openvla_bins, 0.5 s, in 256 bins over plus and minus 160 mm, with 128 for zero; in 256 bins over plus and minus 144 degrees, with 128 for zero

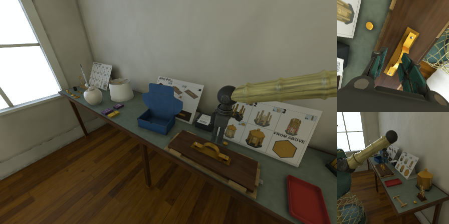R 253 128 665, 0 85 53, -44 47 -77, 39. Camera 1349, 0 -85 -52

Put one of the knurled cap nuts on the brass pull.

151 122 144 128 113 119 90
